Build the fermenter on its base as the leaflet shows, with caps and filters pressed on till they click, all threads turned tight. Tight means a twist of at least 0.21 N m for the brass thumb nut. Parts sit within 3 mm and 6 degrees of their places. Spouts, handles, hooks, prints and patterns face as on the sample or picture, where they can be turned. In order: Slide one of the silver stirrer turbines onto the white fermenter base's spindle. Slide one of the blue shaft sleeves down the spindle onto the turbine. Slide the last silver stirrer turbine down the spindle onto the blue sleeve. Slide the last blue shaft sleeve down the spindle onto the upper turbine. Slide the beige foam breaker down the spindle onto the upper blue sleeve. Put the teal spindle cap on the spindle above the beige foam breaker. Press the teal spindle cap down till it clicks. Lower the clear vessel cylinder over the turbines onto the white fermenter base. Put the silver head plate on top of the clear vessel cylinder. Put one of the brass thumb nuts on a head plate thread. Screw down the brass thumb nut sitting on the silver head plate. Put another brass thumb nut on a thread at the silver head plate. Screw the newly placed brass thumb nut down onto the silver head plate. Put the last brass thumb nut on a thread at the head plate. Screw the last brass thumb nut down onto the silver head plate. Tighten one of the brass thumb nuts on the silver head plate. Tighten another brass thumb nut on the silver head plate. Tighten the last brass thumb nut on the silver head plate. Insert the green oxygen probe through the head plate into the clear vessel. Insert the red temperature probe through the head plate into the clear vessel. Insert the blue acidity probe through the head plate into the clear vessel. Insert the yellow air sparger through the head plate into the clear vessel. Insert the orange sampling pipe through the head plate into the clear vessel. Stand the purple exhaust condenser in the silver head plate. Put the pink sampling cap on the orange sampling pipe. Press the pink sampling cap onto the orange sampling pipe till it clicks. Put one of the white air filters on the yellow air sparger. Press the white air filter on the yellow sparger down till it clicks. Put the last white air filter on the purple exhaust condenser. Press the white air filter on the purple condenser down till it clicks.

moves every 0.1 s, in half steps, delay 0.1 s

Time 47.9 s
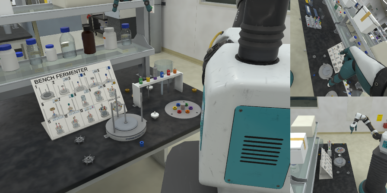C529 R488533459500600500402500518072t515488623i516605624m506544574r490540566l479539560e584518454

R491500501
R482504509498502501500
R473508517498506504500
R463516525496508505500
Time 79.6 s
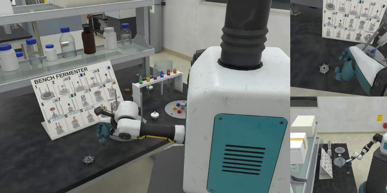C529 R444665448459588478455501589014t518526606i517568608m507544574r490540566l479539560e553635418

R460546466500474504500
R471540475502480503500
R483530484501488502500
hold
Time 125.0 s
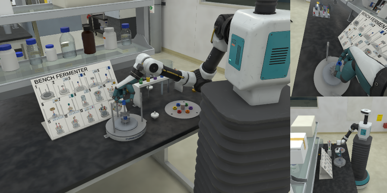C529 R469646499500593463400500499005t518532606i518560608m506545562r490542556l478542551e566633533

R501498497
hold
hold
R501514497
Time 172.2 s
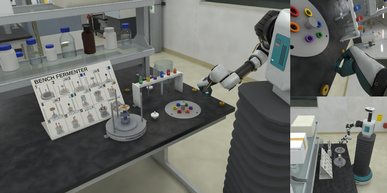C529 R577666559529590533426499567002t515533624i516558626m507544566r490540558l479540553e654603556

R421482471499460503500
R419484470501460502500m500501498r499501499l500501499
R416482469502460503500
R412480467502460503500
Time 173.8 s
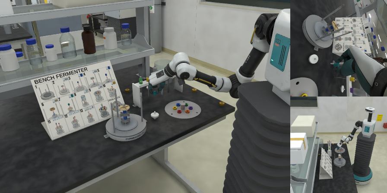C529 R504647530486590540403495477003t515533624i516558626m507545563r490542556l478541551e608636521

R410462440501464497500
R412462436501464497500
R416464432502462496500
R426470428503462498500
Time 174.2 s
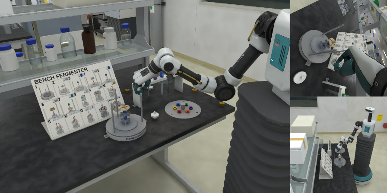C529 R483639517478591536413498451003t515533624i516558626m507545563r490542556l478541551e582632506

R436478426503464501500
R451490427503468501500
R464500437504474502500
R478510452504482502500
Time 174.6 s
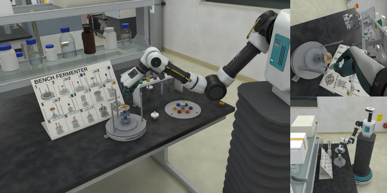C529 R471637503470590533426500433003t515533624i516558626m507545563r490542556l478541551e572626497

R490512471502488503500
R498506485
hold
hold
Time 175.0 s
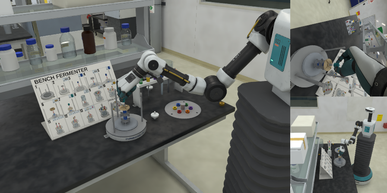C529 R469639499467589532430500429003t515533624i516558626m507545563r490542556l478541551e572626494

hold
hold
hold
R506496499
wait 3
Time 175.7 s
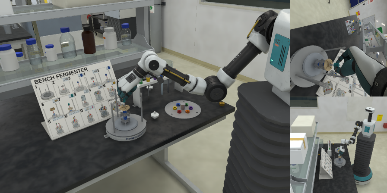C529 R470639499467589532430500429003t515533624i516558626m507545563r490542556l478541551e572626494

Rt503515496r500501499l500500499
R502500499
R502504499
R503508498
R503508498
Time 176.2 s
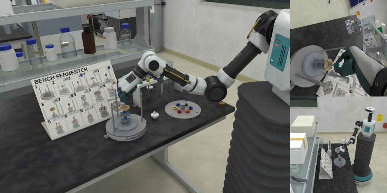C529 R470640499467589532430500429003t515533625i516558626m507545563r490543556l478542551e573627494

R503508498
R503508498
R501510497
R501508497
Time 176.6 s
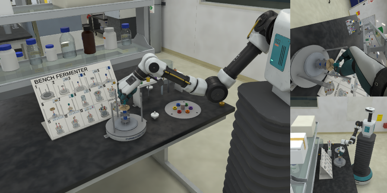C529 R470642499467589532430500429003t516533625i516558626m507545563r490543555l478542550e573627494

R501508497
R503508498
hold
R502496499
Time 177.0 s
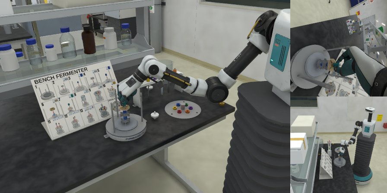C529 R470644499467589532430499429003t515533625i516559626m507545563r490543555l478542550e574628494

R502496499
hold
hold
hold
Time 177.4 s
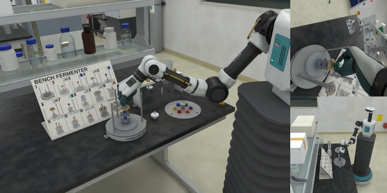C529 R470644499467589532430500429003t515533625i516559626m507545563r490543555l478542550e574628494

hold
Rt501514495
Rt501507498i501493498
Rt500499500i500501500
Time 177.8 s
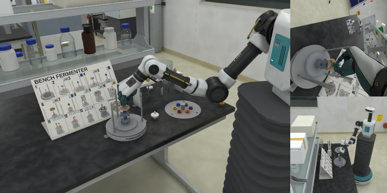C529 R470644499467589532430500429004t515533625i516559626m507545563r490543555l478542550e574628494

Rt500498500i500502500
Rt500496500i499504500
Rt500495500i499505500m500499503r500498502l500499502
Rt500497500r500499503l500499503
R503496498t500499500m500499507r500498507l501498506
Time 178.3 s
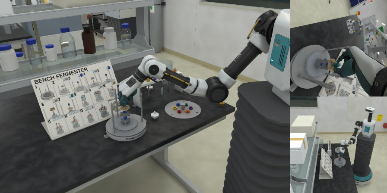C529 R470644499467589532430500429011t515528625i515564626m507545564r490542557l478541551e574628494

Rt500501500m500499504l501500504
R503490498r500499503l501500502
R502482499m499500502r500500502l500500502
R501476497r500500502
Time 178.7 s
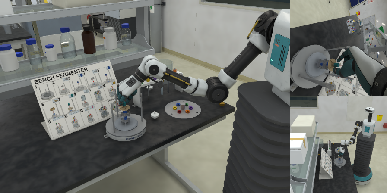C529 R470644499467589532430500429011t515528625i515566626m507544569r490540562l478540556e574627494

R501476497m500500502
R502480499m500500502r500500502l500500502
Rm500500502r500500502
Rm500500502l501500501
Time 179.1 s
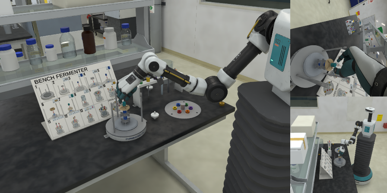C529 R470640499467589532430500429011t515529625i515566626m506543571r490540565l478540558e573627494

Rm500500502
Rm500500502l501499501
R502496496t500506500i501493500
hold
Rt500506500i501492500
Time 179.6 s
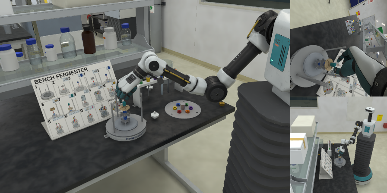C529 R470640499467589532430500429004t515533625i515561626m506543574r490540566l479539560e573627494

Rt500506500i501493500
Rt500505500i501493500
Rt500505500i501493499
R502498499t500506500
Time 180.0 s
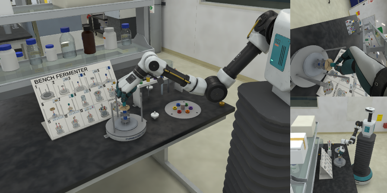C529 R470640499467589532430500429000t515539625i517553626m506543574r490540566l479539560e573627494

R502504499t500505498i501494498l500500499
R502508499t501510496i502490496m500500498r500500498l500500498
R503510498t501505498i501494498m500500497r500500497l500500497
R503512498t501510497i501490497m500500497r500500497
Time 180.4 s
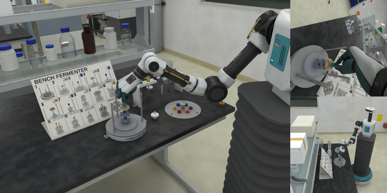C529 R470641499467589532430499429000t515541624i517551625m506543572r490540564l479539558e573627494

R503516498t501514495i502485494m500500497r500500497l501500497
R503518498501500497500t502515495m500500497r500500497
Rt501504500i500499500m500500497r500500497l501501498
R503516501t503517494i503485494m500500497r500501498
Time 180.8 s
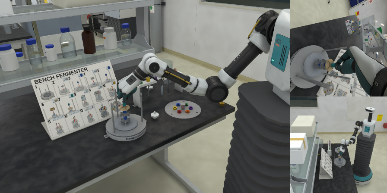C529 R470641499466589532430499429000t514540625i519548625m506543568r490540561l479539555e573627494

Rt503518494m500500497r500501498l500501498
Rm500501498
Rm500501498r500500498
R503508501t504515495i503487495m500501500r499500499
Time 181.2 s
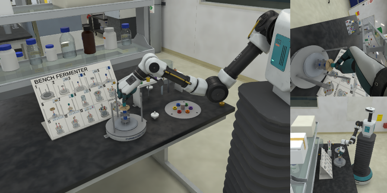C529 R470641499466589532430499429000t512541625i517549625m506544565r491541559l479540553e573627494

R503496501t503506497i501497498m500499504r500500502l500500502
R503490501t503496499i499507500m500500506r500499504l500499506
R506486499t501493500i495511501m500500506
R503476498m500500505
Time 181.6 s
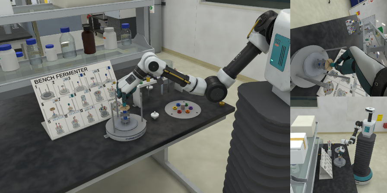C529 R470640499468589532430500429000t515538624i517554625m506544571r490540562l479539558e572627494

R503468498i498505500r500500502l500500502
R503462498m500500502r500500502
R503456498r500500502
R501458497r500500502
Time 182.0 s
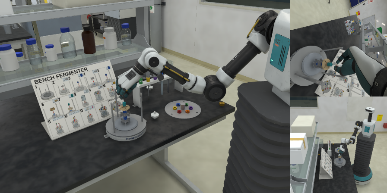C529 R470635499468589532430500429001t515535625i516559625m506544574r490540564l478539560e571625494

R501466497
R502476499
R503484498
R503494498
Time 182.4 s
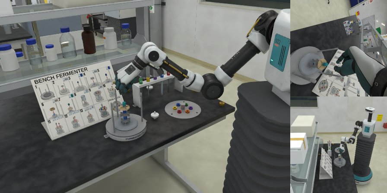C529 R470629499468589532430500429002t515535625i516559625m506544574r491540566l479539560e568623494

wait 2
Ri500501500
Rt499490502i499514501m499501506r499500502
Rt498467501i500538498m498514526r499503518l501499507
Rt498447493i500557489m497550540r497527543l498509532
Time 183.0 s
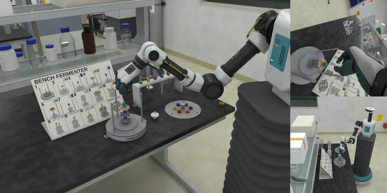C529 R470629499468589532430500429011t515529626i515566626m506544578r490540567l479539560e568623494

Rt501443483i505554482m498571530r494569543l494545544
Rt501459481i503534484m499567509r497584520l489580520
Rt499479486i505516490m501539495r501564496l490573494
Rt500493493m501519493l496540482
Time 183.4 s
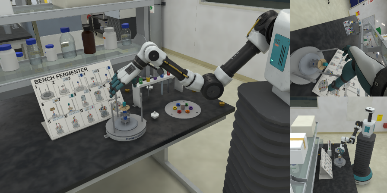C529 R470629499468589532430500429096t515468611i519627610m503618614r485613613l470599603e568623494

Rt501498497r501510494l501512489
R504494502l502505494
R508484514498504497500l501504495
R516474530495510491500
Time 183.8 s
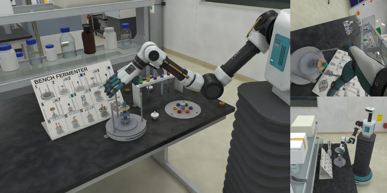C529 R470629499468589532430500429096t515464606i521630607m504630609r487631605l469623586e568623495

R523472549493516485500
R530480564491520482500
R536486579489526478500
R540490586488528477500
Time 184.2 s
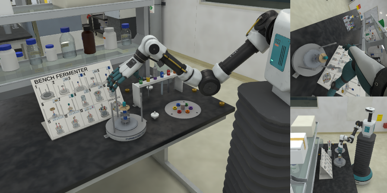C529 R475625510481593530422504437096t515464606i521630607m504630609r487631604l469625583e567621506

R543494591488530477500
R545498590489530478500
R548500590491532477500
R548498590491532477500
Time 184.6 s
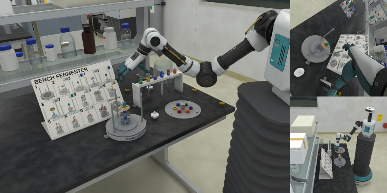C529 R484625528502597524412513454096t515464606i521630607m504630609r487631604l469625583e570617523

R548498590491532477500
R550500589492532479500
R552500590494534478500
R555500591495534480500
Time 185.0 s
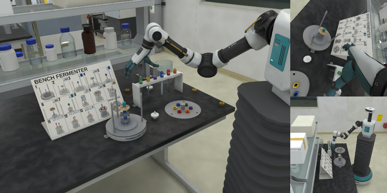C529 R495626546521596516407525473096t515464606i521630607m504630609r487631604l469625583e575611539

R555500591495534480500
R557502590496534479500
R558502588497534480500
R561504592500534481500
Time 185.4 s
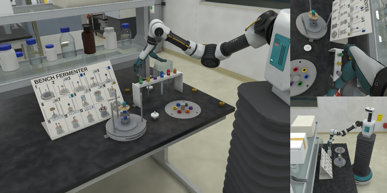C529 R506626564538592505408538495096t515464606i521630607m504630609r487631604l469625583e583603552

R563504593500534481500
R565506592501534483500
R566506593504534484500
R566508593507536484500
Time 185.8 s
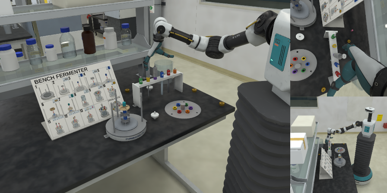C529 R519628583549587495414549516096t515464606i521630607m504630609r487631604l469625583e590595561

R564510590511536487500
R561512589514536492500
R553512587517534497500
R546512584517536501500
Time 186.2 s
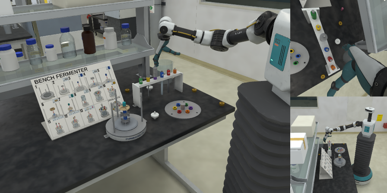C529 R531631601554584488426554540096t515464606i521630607m504630609r487631604l469625583e597589567

R534510580519534507500
R522510578519532512500
R504510572519528519500
R491512566517524525500
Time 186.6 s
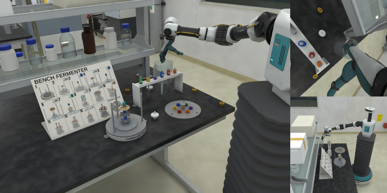C529 R537634618546588486435544562096t515464606i521630607m504630609r487631604l469625583e600586569

R480510564518522529500
R473510559517518532500
R468512555516516535500
R467514550514512534500
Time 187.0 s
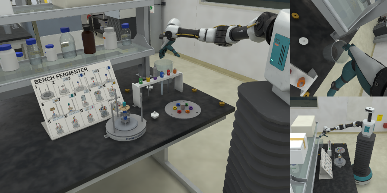C529 R532636630528595490438526574096t515464606i521630607m504630609r487631604l469625583e599587568

R468516543512510530500
R470518535511508526500
R475520525510506520500
R483518515508504516500
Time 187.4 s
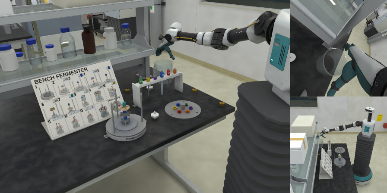C529 R524641642506600497441506581096t515464606i521630607m504630609r487631604l469625583e592591564

R490510503
hold
hold
hold
